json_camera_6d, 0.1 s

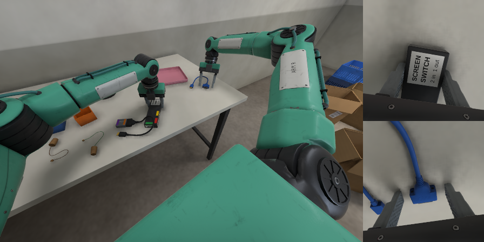R 150 -220 761, -11 90 43, 95 22 -21, 66. L -130 -81 631, 0 58 82, 100 2 -1, 56. Camera 422, 0 -68 -73
{"right": {"position": [0.150, -0.220, 0.761], "rotation": [0.284, -0.385, 0.878, 0.952, 0.219, -0.212], "gripper": 0.066}, "left": {"position": [-0.130, -0.081, 0.631], "rotation": [0.018, -0.816, 0.578, 1.000, 0.015, -0.010], "gripper": 0.056}}

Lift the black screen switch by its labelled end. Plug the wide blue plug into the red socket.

{"right": {"position": [0.150, -0.219, 0.761], "rotation": [0.283, -0.391, 0.876, 0.952, 0.223, -0.208], "gripper": 0.026}, "left": {"position": [-0.129, -0.081, 0.631], "rotation": [0.018, -0.816, 0.578, 1.000, 0.015, -0.010], "gripper": 0.016}}
